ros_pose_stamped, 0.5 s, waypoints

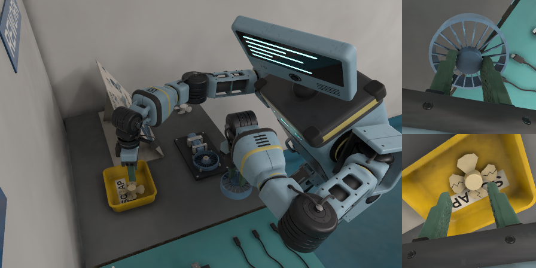R 688 -94 891, 5 2 -100, 26 96 4, 46. L 391 82 928, 0 0 -100, -35 93 0, 31. Base. Camera 725 700 1648, -26 -74 -62, -94 34 0
right_pose: {position: {x: 0.6881, y: -0.0940, z: 0.8911}, orientation: {x: 0.132, y: 0.991, z: 0.015, w: 0.026}}
right_gripper: {position: 0.0458}
left_pose: {position: {x: 0.3910, y: 0.0825, z: 0.9282}, orientation: {x: 0.180, y: -0.984, z: -0.002, w: 0.001}}
left_gripper: {position: 0.0312}
base: {forward: 0.0000, left: 0.0000, turn_left: 0.000}

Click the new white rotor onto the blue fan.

right_pose: {position: {x: 0.5059, y: -0.1827, z: 0.9136}, orientation: {x: 0.154, y: 0.988, z: 0.003, w: -0.004}}
left_pose: {position: {x: 0.3910, y: 0.0821, z: 0.9283}, orientation: {x: 0.180, y: -0.984, z: -0.002, w: 0.001}}
left_gripper: {position: 0.0000}
base: {forward: 0.0001, left: 0.0000, turn_left: 0.000}
